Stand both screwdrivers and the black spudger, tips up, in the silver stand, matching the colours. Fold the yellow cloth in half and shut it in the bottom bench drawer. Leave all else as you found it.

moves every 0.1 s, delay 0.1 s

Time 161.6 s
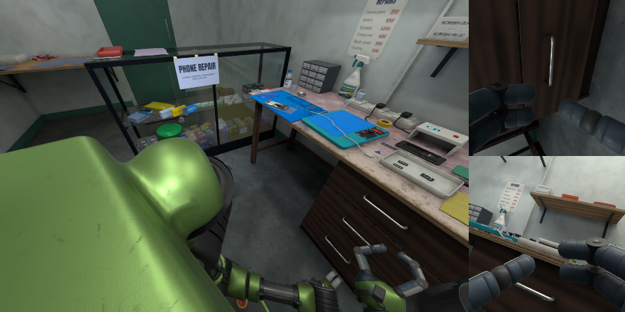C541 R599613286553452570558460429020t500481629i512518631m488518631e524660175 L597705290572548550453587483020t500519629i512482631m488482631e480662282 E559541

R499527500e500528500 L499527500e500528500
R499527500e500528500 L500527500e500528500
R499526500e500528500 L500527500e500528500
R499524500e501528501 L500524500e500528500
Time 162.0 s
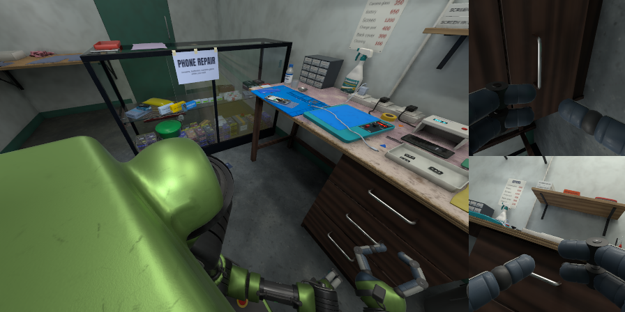C541 R599613286553452570558460429020t500481629i512518631m488518631e524660175 L597705290572548550453587483020t500519629i512482631m488482631e480662282 E559541

R499520500e502527502 L500520500e500526500
R499514500e501520502 L500514500e500520500
R499508500e501512501 L500508500e500512500
hold
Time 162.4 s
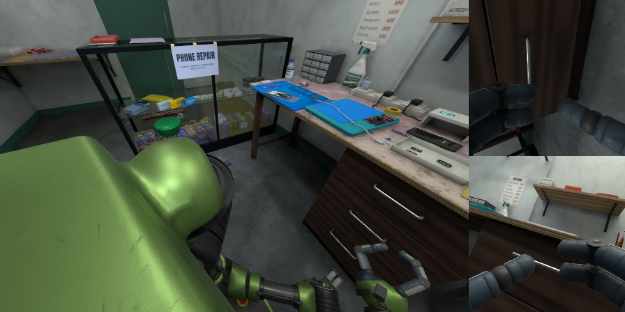C541 R599611286553452570558460429020t500481629i512518631m488518631e525661176 L597703290572548550453587483020t500519629i512482631m488482631e480663282 E559541

hold
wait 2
Lt500504504i500496503m500496503
Lt500519514i500482513m500483513
Lt500539518i500462517m500462517
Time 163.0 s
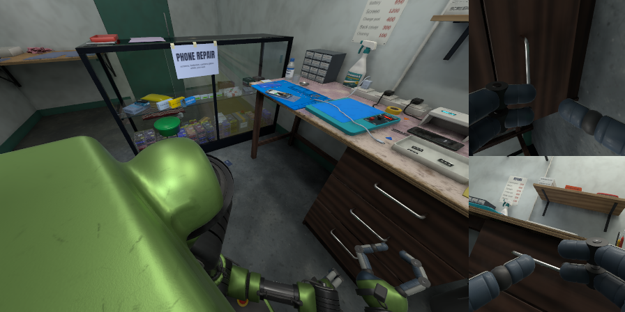C541 R599611286553452570558460429020t500481629i512518631m488518631e525662176 L597703290572548550453587483021t500519630i512482631m488482631e480663282 E559541

Lt500545513i500451512m500452512
Lt500537503i500465504m500465504
Lm500482499
Lt500510498i500491498m500491498
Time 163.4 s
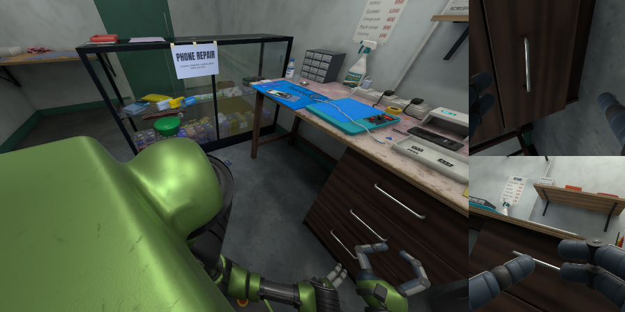C541 R599611286553452570558460429020t500481629i512518631m488518631e525662176 L597703290572548550453587483113t500565648i512435648m488435648e481663282 E559541

Li500494499m500494499
hold
Rt500496504i500504504m500503504
Rt500482514i500517513m500517513
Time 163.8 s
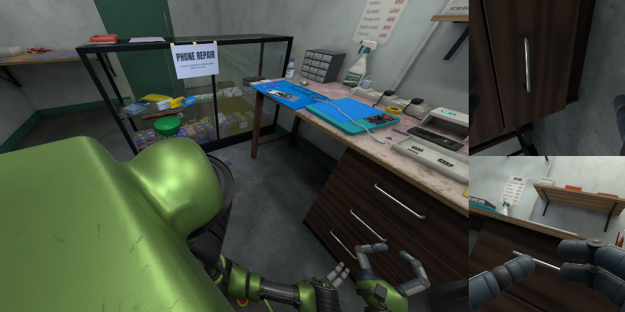C541 R599611286553452570558460429020t500481629i512518631m488518631e525662176 L597703290572548550453587483126t500575646i512426646m488426647e480663282 E559541

Rt500461518i500538517m500538517
Rt500455512i500548511m500548511
Rt500463503i500535504m500535504
Ri500518499
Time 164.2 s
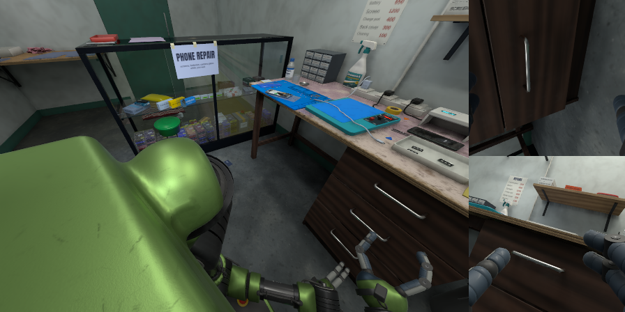C541 R599611286553452570558460429088t500447648i512552649m488552648e525662176 L597703290572548550453587483126t500575646i512426647m488426647e480663282 E559541

Rt500490498i500509498m500509498
Rm500506499
Ri500504499
E490502
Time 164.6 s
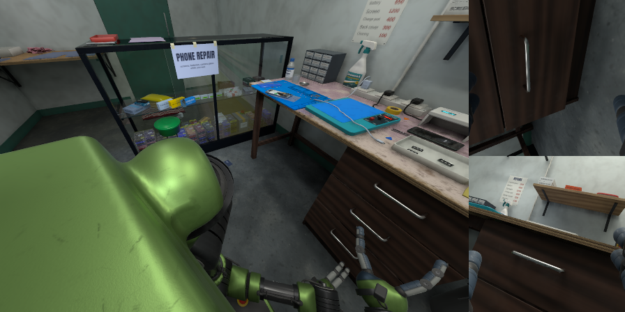C541 R599611286553452570558460429126t500425646i512572647m488572647e525662176 L597703290572548550453587483126t500575646i512426647m488426647e480663282 E559541

E466506
E432512
E399518
E373523
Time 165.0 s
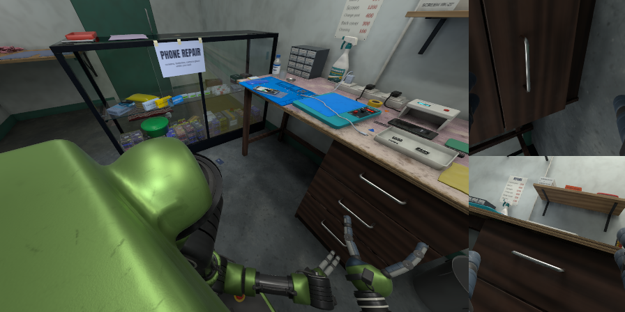C543 R592611297545452576565460436126t500425645i512574646m488574647e531661179 L589703301566548558456587478126t500575646i512426647m488426647e475663280 E552543

R500499499 E360525
E360525
E375522
E403518
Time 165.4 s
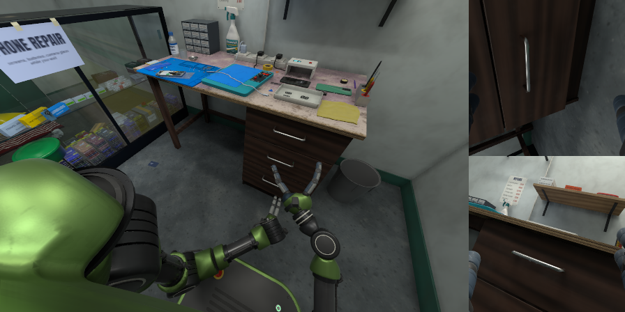C548 R542608338498452588589460480126t500425645i512574646m488574647e552659205 L537700340525548584474587458126t500575646i512426647m488426647e451661261 E521548

E439511
hold
hold
hold
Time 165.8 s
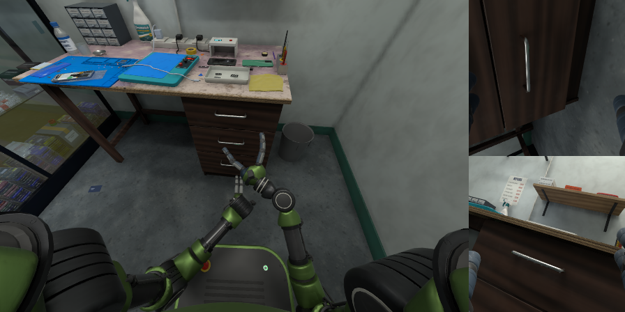C552 R504607347469452582591460511126t500425645i512574646m488574647e557658226 L499699347496548587489587452126t500575646i512426647m488426647e443659245 E501552

hold
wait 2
Rt500504500i500496500m500496500 L487500501500502497500t500496500i500504500m500503500
Rt500512500i500488500m500488500 L473501504501504495500t500488500i500512500m500512500
Rt500512500i500488500 L457502513501506492500i500512500
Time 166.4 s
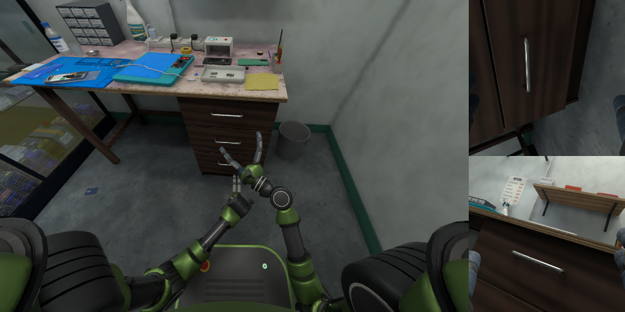C552 R502607348468452582591460512126t500426646i512573647m488573647e557658226 L497699348496548587490587451126t500574646i512427647m488427647e443659244 E501552

Rt500511500i500489500m500490500 L450502524500506491500t500489499i500511499m500510499
Rt500511500i500489500m500490500 L457501540498505492500t500490499i500511499m500510499
Rt500511500i500489500m500489500 L469502553497503495500t500489500i500512500m500511500
Rt500511500i500489500m500489500 L485503563496502498500t500488500i500513500m500512500
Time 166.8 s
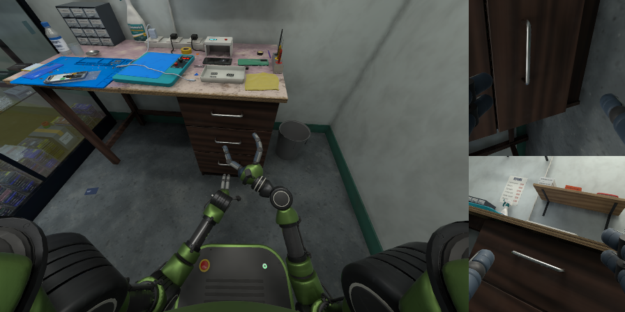C552 R502607348468452582591459512101t500440646i512558647m488559647e557658227 L483700354506549587495587451101t500560645i512442646m488441647e440659239 E501552

Rt500511500i500489500m500490500 L495506567495501500500t500487500i500513500m500512500
Rt500511500i500489500m500489500 L502508565495500501500t500488500i500512500m500512500
Rt500511500i500489500m500489500 L505511560495500501500t500488500i500512500m500512500
Rt500511500i500488500m500489500 L505511548496500501500t500488500i500512500m500512500
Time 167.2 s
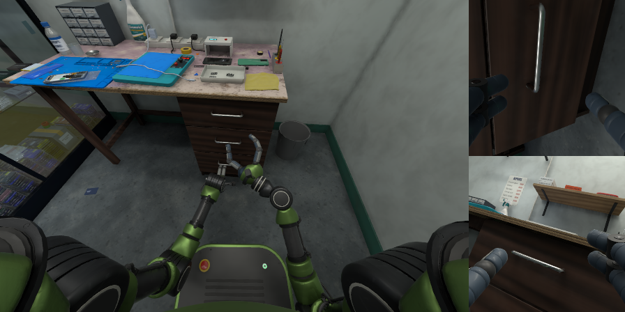C552 R502607348468452582591460512074t500454646i512545647m488546647e557658226 L479702375508553584496585447072t500545645i512457646m488455647e447658256 E501552

Rt500511500i500488500m500488500 L504510535t500488500i500512500m500512500
Rt500512500i500488500m500488500 L502507520t500489500i500510500m500512500
Rt500512500i500488500m500488500 L501503509499500500500t500497500i500503500m500503500
Rt500503499i500498499m500498499 Lt500497500i500502500m500503500
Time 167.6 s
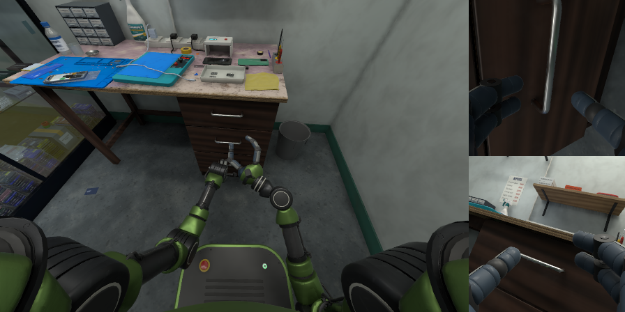C552 R502607347468452582591460512048t500467646i512531647m488533647e557658226 L481706388508556582495583444045t500531646i512471646m488469647e451655270 E501552

Rt500507498i500495499m500495499 Lt500498500i500501500m500502500
Rt500502500i500499500m500499500 Lt500494499i500504499m500505499
Rt500505499i500496499m500495499 Lt500498500i500501500m500501500
Rt500505499i500496499m500495499 Lt500496499i500504499m500503499
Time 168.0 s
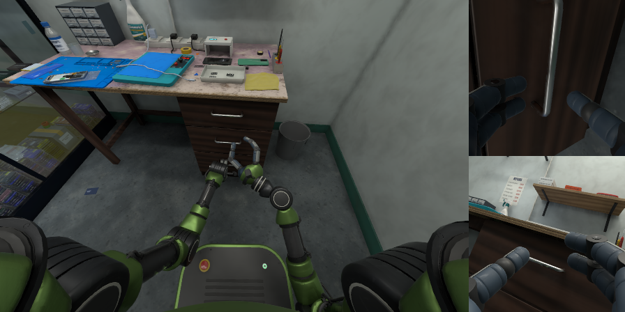C552 R502607347468452582591460512033t500475645i512525646m488527646e557658226 L481706389508557582495582444038t500528645i512473646m488473647e451654271 E501552

Rt500501500i500499500m500499500 L500502502t500496500i500504500m500504500
Rt500503500i500498500m500498500 L501506507
Rt500499501i500501501m500500501 L501510511t500496501i500503501m500504501
Rt500498501 L501512514t500496501i500503501m500504501
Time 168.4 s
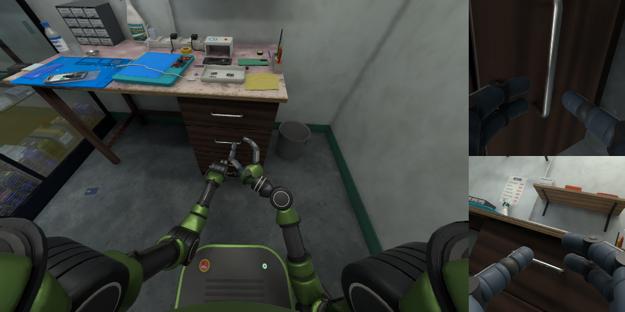C552 R502607347468452582591460512028t500478645i512523646m488524646e557658226 L481707390508557582495582444029t500523645i512477646m488476646e451654272 E501552

L501512516t500496500i500504500m500505500
L501511515t500494500i500505500m500506500
L501508513t500494500i500505500m500506500
Lt500495500i500505500m500505500
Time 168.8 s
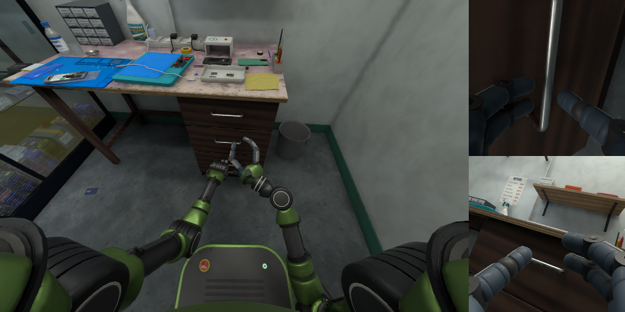C552 R502607347468452582591460512030t500476646i512523647m488523647e557658226 L481711395508556582495583444020t500518646i512481647m488481647e453652277 E501552

Lt500494500i500505500m500506500
L500500500t500494500i500505500m500506500
Lt500495500i500505500m500506500
Lt500499500i500505500m500506500
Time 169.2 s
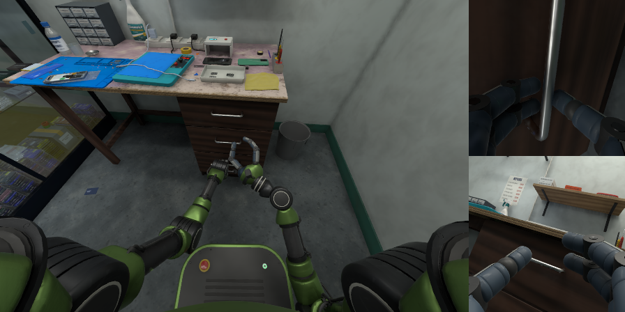C552 R502607347468452582591460512030t500476646i512523647m488523647e557658226 L481713397508557582495582444007t500511646i512486647m488488647e453651279 E501552

Li500505500m500506500
Li500505500m500501499
Lt500493497i500503498m500505497
Lt500483492i500510495m500512494
Lt500476486i500517491m500519490
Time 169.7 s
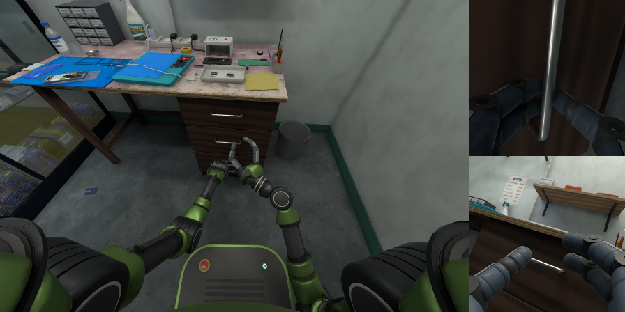C552 R502607347468452582591460512030t500476646i512523647m488523647e557658226 L481713397508557582495582444002t500511646i512491647m488491647e453651280 E501552

Lt500475485i500519490m500521489
Lt500478487
Li500514493m500516492
L500494499m500514493
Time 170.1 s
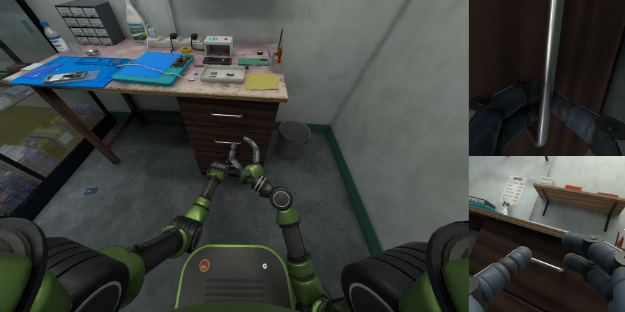C552 R502607347468452582591460512030t500476646i512523647m488523647e557658226 L481714396508557582495582443000t500504643i512497644m488498644e453651279 E501552

L500495495i500512494
L499495489
L498495480
L498495472
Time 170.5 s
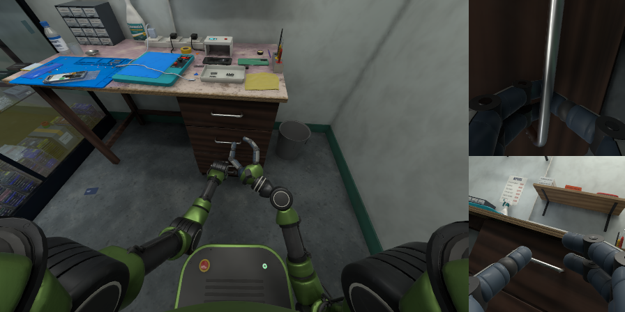C552 R502607347468452582591460512030t500476646i512523647m488523647e557658226 L481714395508557582495582443000t500504643i512497644m488497645e453651278 E501552

L497495460
L496495450
L495495442
L494495439t500481489i500513493m500515492
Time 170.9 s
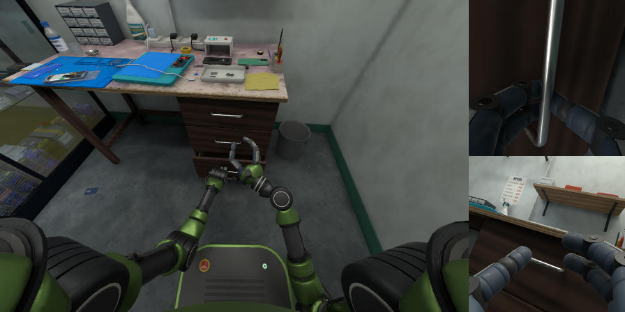C552 R502607347468452582591460512030t500476646i512523647m488523647e557658226 L480714382508557582495582443000t500504643i512497644m488497645e450655268 E501552

L494495438
L494495437
L494495437
L494495437
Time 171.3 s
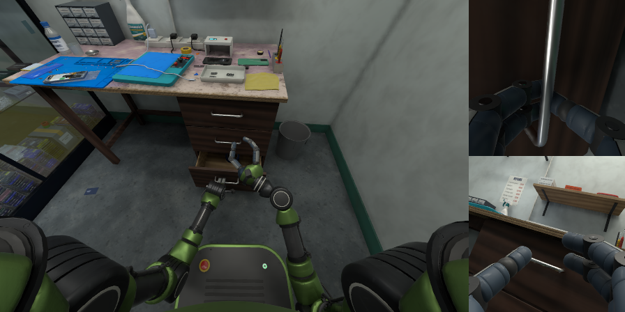C552 R502607347468452582591460512030t500476646i512523647m488523647e557658226 L478714363508557582495582443000t500504643i512497644m488498645e445659249 E501552

L494495437
L494495437
L494495437
L494495437
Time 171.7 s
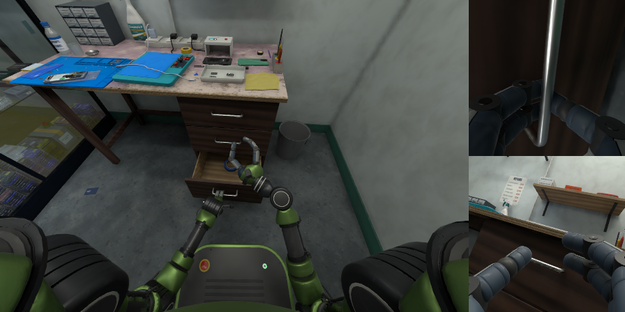C552 R502607347468452582591460512030t500476646i512523647m488523647e557658226 L477714343508557582495582443000t500504643i512497644m488498645e437659232 E501552

L494495439
L495495443
L496495453
L497495464
